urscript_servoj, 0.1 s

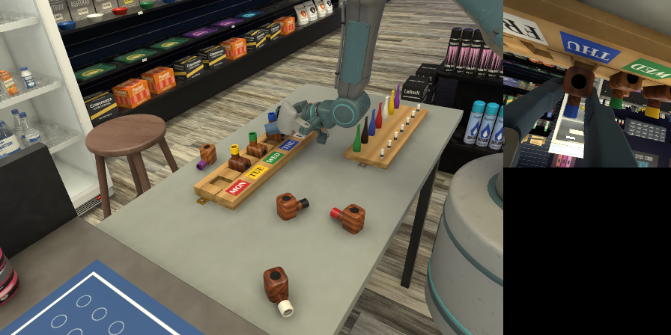R joints -1 50 125 -18 -60 2, 656 75 78, 86 28 -43, -30 95 1, 37. Torso joints 248. Base. Camera -75 642 559, 69 -47 -55, -60 -80 -8
servoj([-0.0143, 0.8701, 2.1787, -0.3123, -1.0412, 0.0421])
rq_move(150)
set_torso([0.248])
set_base([0.000, 0.000, 0.0000])

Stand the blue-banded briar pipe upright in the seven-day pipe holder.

servoj([-0.0181, 0.8769, 2.1598, -0.3107, -1.0295, 0.0461])
rq_move(255)
set_base([0.000, 0.000, 0.0001])
